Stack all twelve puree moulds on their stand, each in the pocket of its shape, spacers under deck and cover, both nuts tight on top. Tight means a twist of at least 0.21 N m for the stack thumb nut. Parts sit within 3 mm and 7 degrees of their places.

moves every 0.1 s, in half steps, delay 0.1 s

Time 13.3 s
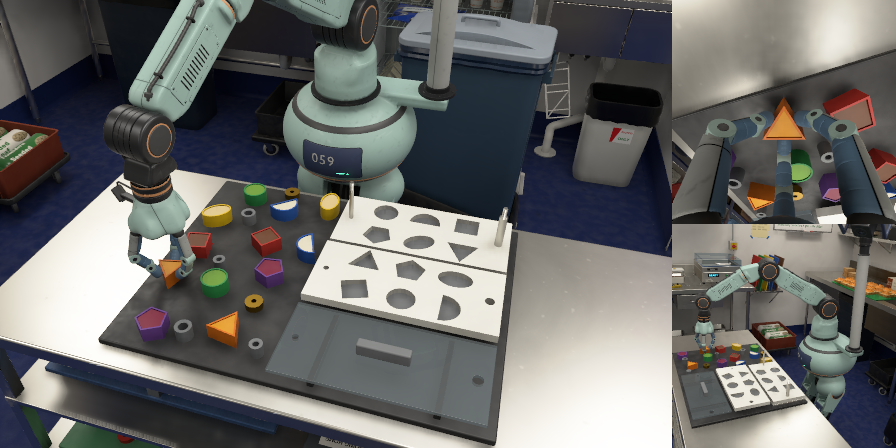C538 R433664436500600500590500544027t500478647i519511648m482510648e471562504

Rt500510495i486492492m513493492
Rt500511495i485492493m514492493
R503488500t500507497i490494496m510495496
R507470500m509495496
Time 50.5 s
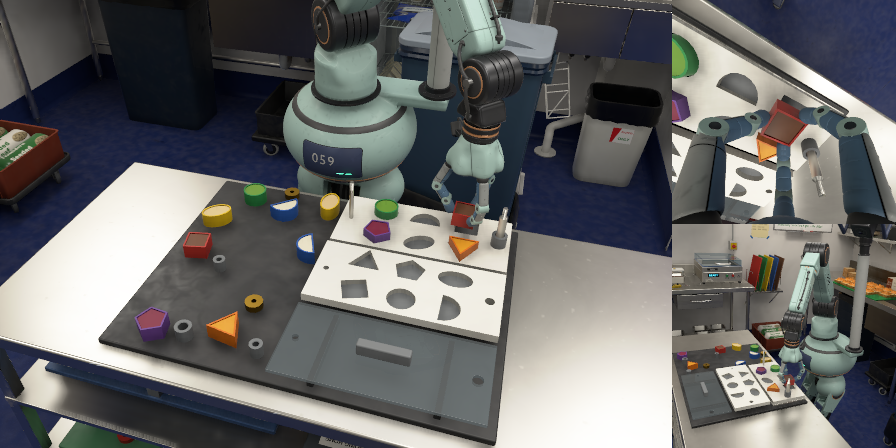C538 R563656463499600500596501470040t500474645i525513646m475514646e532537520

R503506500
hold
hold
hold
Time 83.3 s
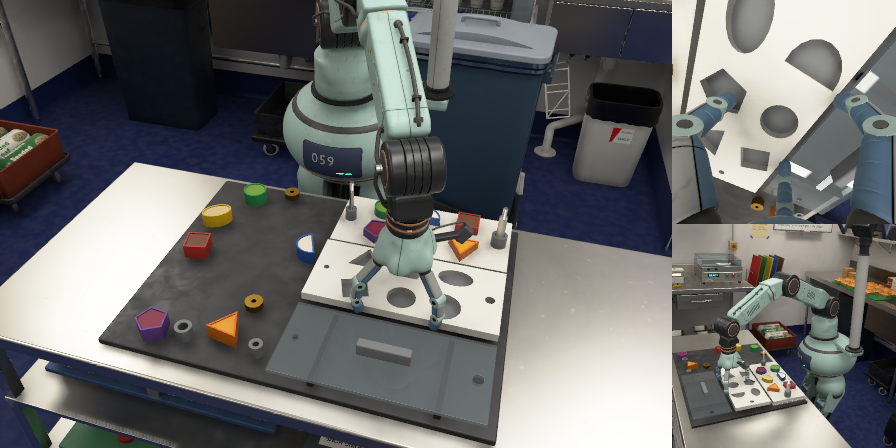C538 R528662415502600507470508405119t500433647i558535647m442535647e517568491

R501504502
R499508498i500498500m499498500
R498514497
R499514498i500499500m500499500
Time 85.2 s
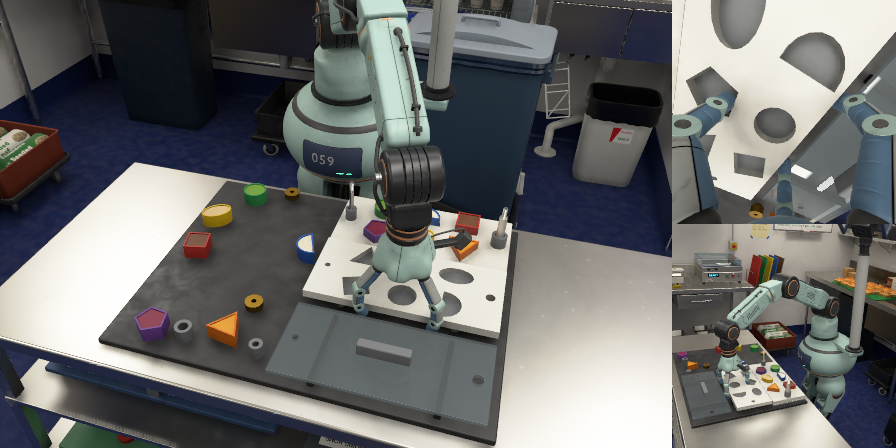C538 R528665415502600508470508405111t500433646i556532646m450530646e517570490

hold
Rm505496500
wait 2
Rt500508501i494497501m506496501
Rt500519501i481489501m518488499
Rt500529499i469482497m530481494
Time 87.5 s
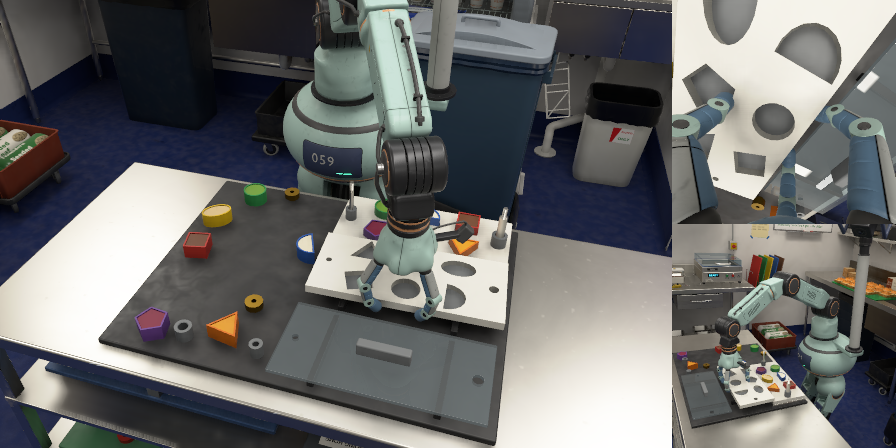C538 R528661415502600507470507405086t500432645i535524647m468527646e517568491

R500496500
hold
hold
R501486502
R501474502
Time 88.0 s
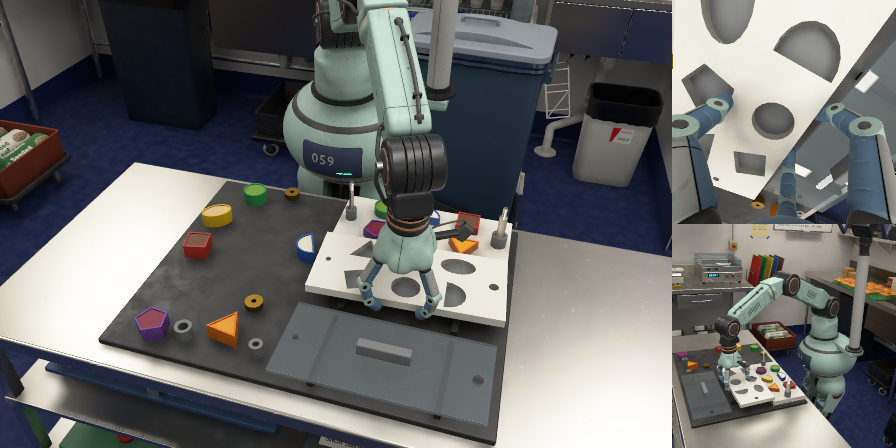C538 R528660415502600507470507405086t500432645i536523647m468526646e517568491

R501456504502500499500
R502446509
R506436521502502499500
R510430535
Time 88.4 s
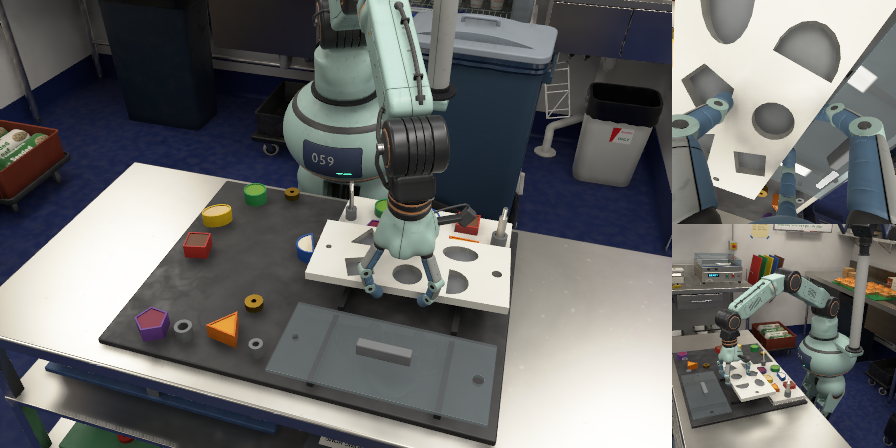C538 R528651416502600507470507405086t500432645i536523647m468526646e517561495

R513434553502502499500
R518446567503504498500
R523460576
R524476580503504500500
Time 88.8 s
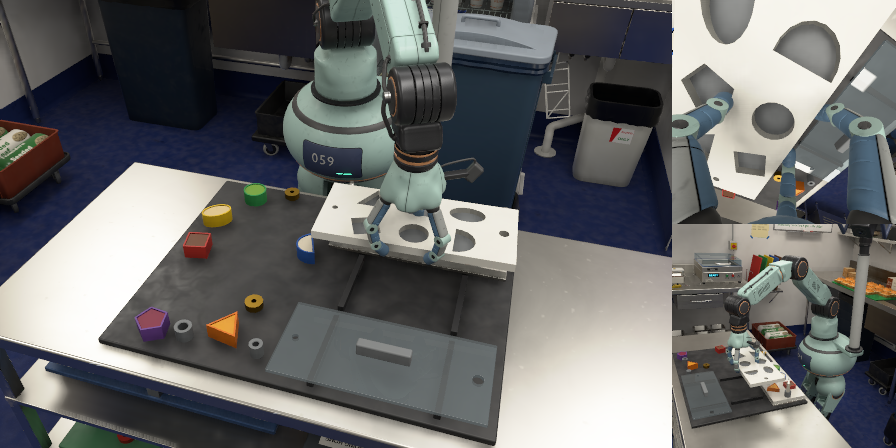C538 R532638430503600507468507406086t500432645i536523647m468526646e518546506

R522488581
R521496573502502499500
R516506556
R512514541
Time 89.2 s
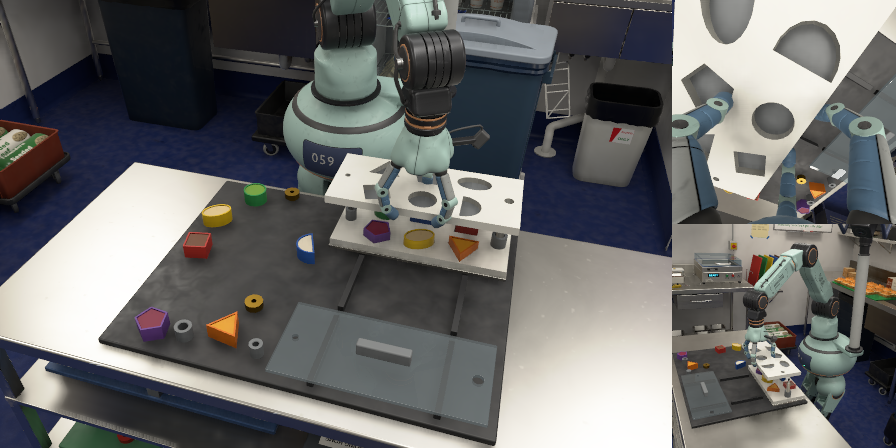C538 R536637444503600506466506406086t500432645i536523647m468526646e518536517

R507516522
R502512509
R500506503
hold
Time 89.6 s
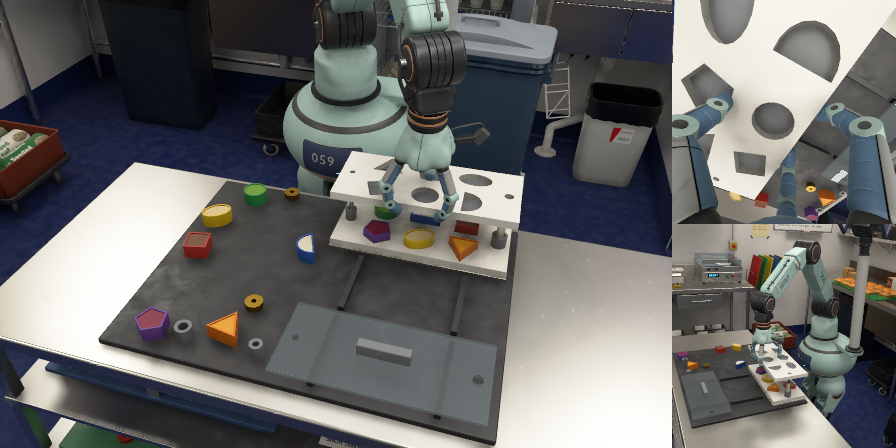C538 R538641448503600506466507406086t500432645i536523647m468526646e519535518

hold
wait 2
R498502501503502498500
R498506501
R498506501502502499500
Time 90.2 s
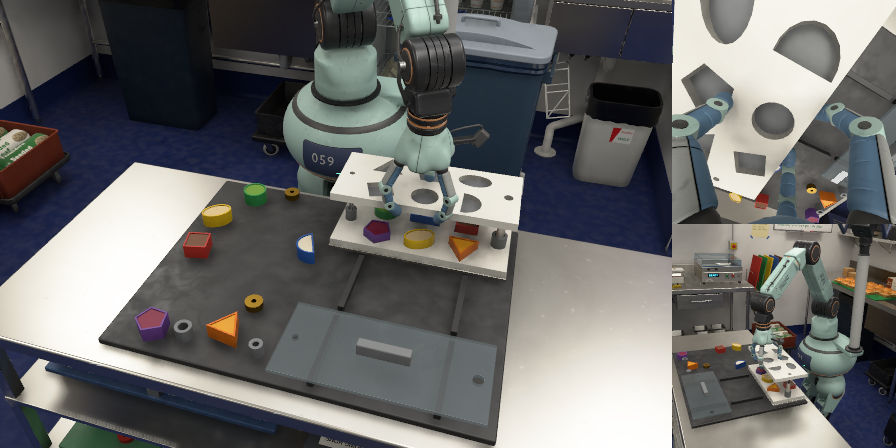C538 R538642449504600507465508407086t500432645i536523647m468526646e518536517

R498504501
R498504501
R500504500
hold
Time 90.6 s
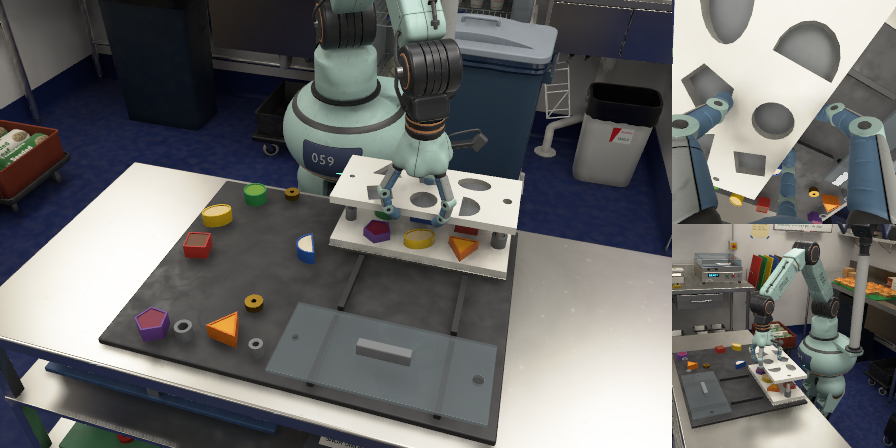C538 R537644449504600507465508407086t500432645i536523647m468526646e518536517

hold
hold
R500504500
R500514500
R498524501
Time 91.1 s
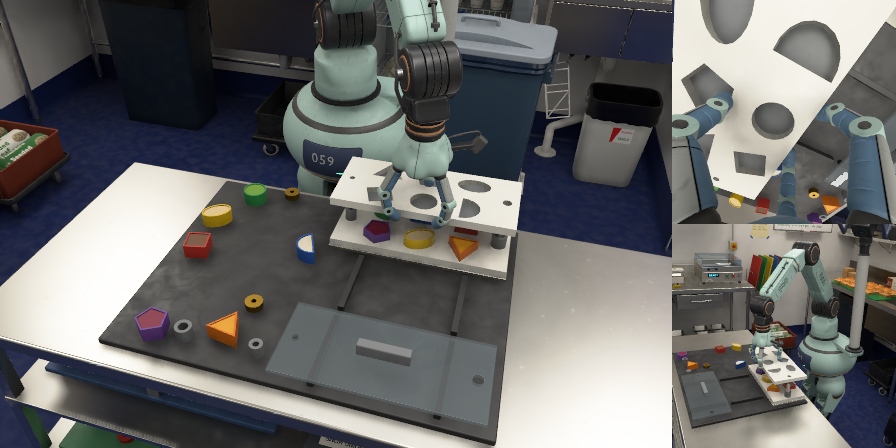C538 R537645449504600507465508407086t500432645i536523647m468526646e519537516

R500528500
R500530500t499538498i501480497m509471493
R500530500
R500530500
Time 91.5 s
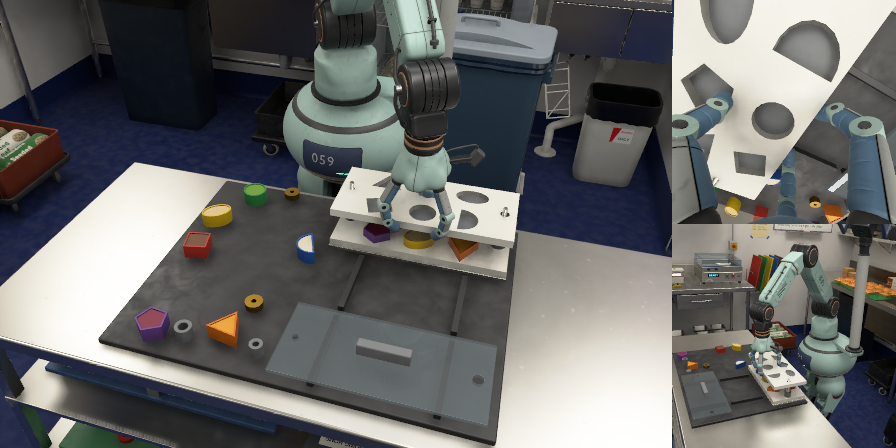C538 R537652448504600507465508407086t500432645i536523647m469526646e519539513

R500524500
R500518503
R500512503
R500504500
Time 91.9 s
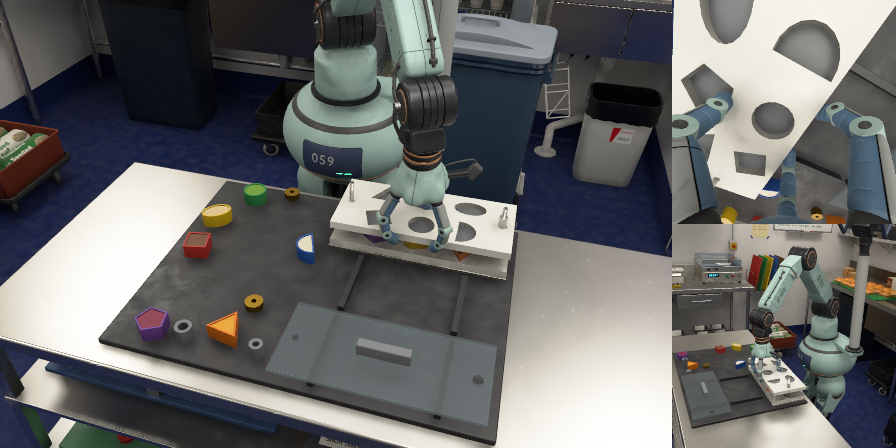C538 R537657449504600507465508407086t500432645i537523647m469526646e520541511

hold
hold
hold
R500500500500500500500t499529500i498488498m509479495
Rt500510501i500496500m503494499
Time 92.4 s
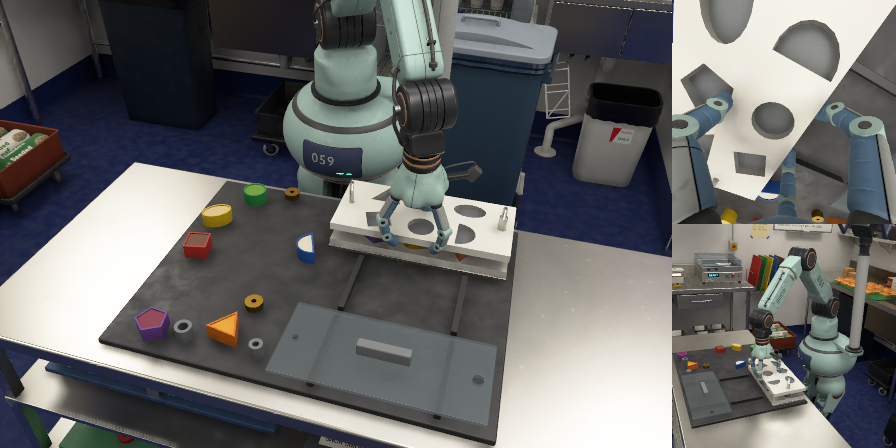C538 R537658449504600507465508407086t500431645i537523647m469526645e520541511

Rt500499500i501500500m499500500
Rt500497500i503501500m497501500
Rt500495500i505502500m495501500
Rt500488499i524512499m474511500
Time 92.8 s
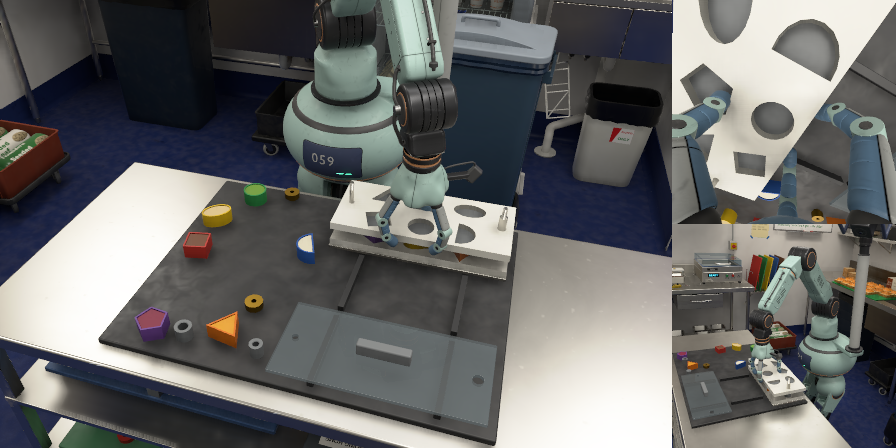C538 R537658449504600507465508407094t500426645i540525647m466529645e520541511

Rt500491500i526513499m466511499
Rt500499501i518509499m475507499
Rt500508502i506502500m491500500
Rt500511502
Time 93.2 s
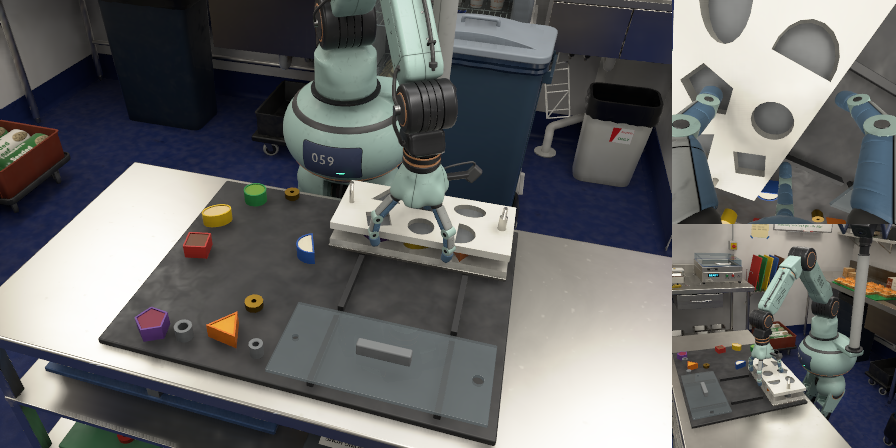C538 R537658449504600507465508407130t500425646i561535646m438537646e520541511

Ri499499500m502498501
hold
Rt500503500
hold
Rt500503500
Rm500499500
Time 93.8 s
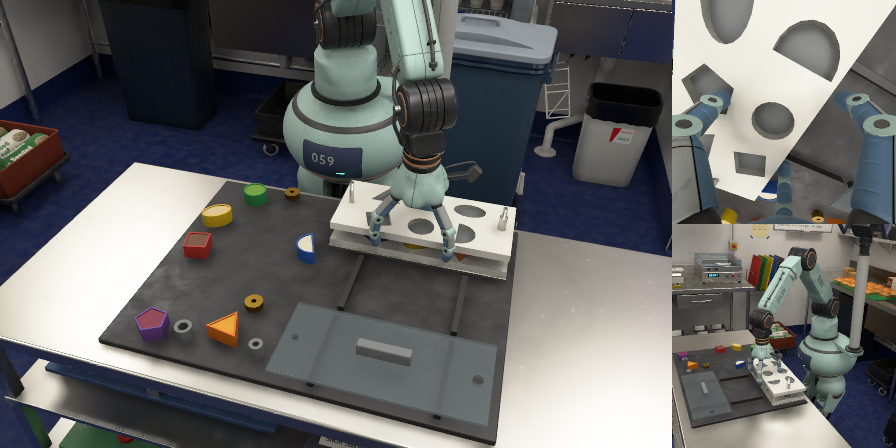C538 R537658449504600507465508407124t500430646i560535646m440535646e520541511

hold
R500498500t500501500i494497500m506496500
R500486500t500500501i489494500m511494500
R499468498i489494500m511494500
R494450502i489494500m511494500
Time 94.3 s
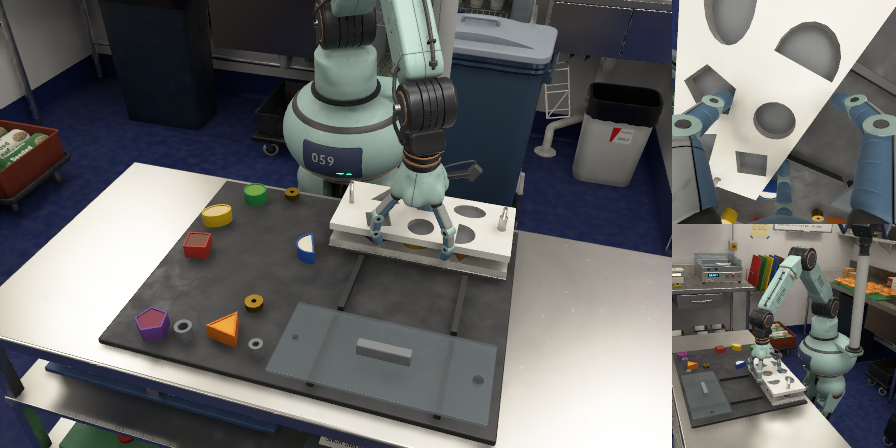C538 R537655449504600507465508407113t500430647i553531646m446531646e519540512

R482438506500502500500i489494500m511493500
R454432515498506501500t500500499i489494500m511493500
R423436524498508501500i489494500m511494500
R395458531500510503500i490494500m510494500
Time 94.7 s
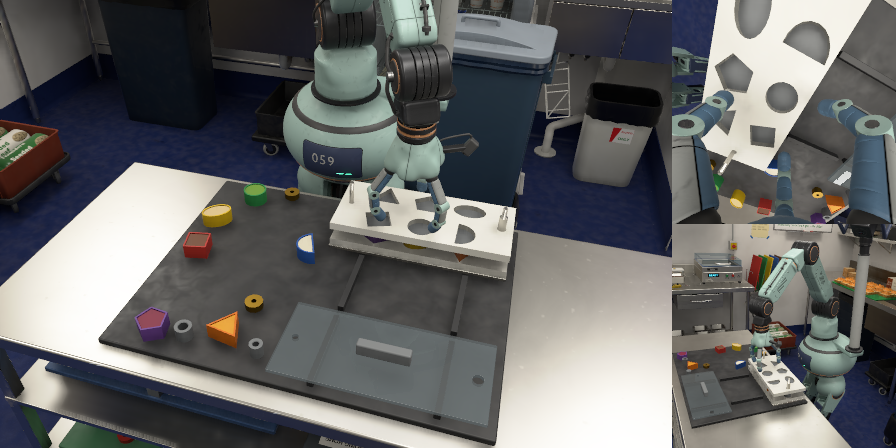C538 R530642451504600506462507408094t500430647i541524646m459524646e514532521

R380484534500512503500t500512500i494496499m506496499
R377504537500514503500t500528500i480488494m520488494
R375516538498514504500t500517500i497498500m504498500
R375520538498514504500t500513500
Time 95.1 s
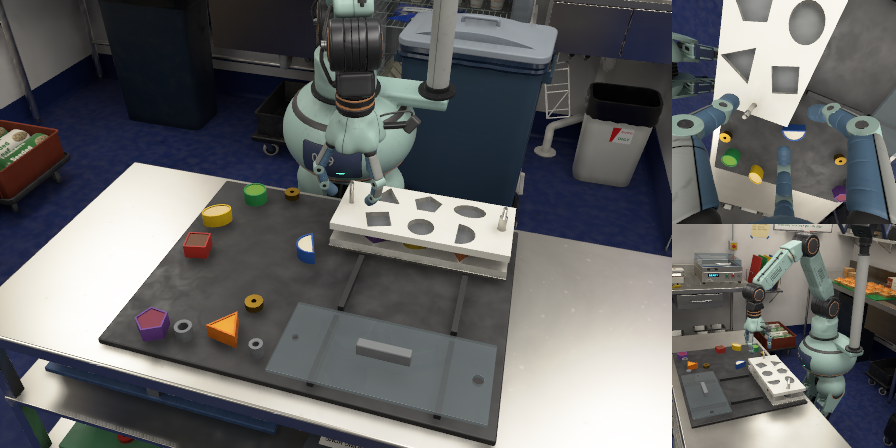C538 R504639458503600505454505412059t500448647i526515644m474515644e504528528

R375522538497514502500t500512500
R375522538497512502500
R375522538498512504500t500506499i492495498m508495498
R375526538498512504500t500516495i477487491m522487491
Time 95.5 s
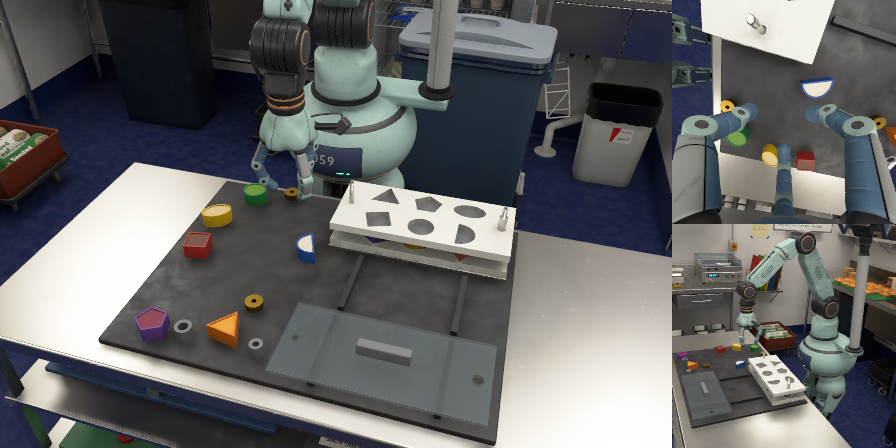C538 R477644467502600502445503416056t500462647i530518646m470517646e495527531

R378532536498512504500t500505499i495497499m504497499
R392540530498512504500t500500501i508505503m491505503
R411546526500510503500
R439546516
